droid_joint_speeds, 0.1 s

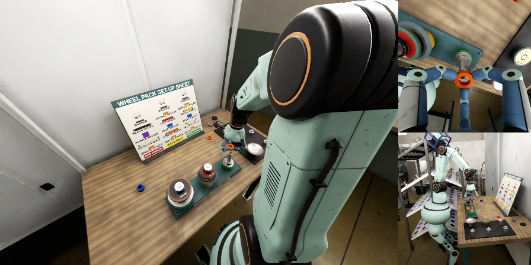R joints 37 3 125 7 45 54, 286 -214 1025, 2 0 -100, -10 -100 0, 30, tips 0 -24 132, 20 11 132, -20 11 132. Torso joints 281. Base. Head -36 44. Camera 38 161 1536, 58 -43 -69, -59 -80 0

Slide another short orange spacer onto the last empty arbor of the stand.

[0.05, -0.05, 0.13, 0.02, -0.08, -0.07, 0.89, 0.000, 0.000, 0.000, 0.000, 0.000, 0.000, 0.000, 0.000, 0.000, 0.000, 0.000, 0.000, 0.00, 0.00, 0.00]
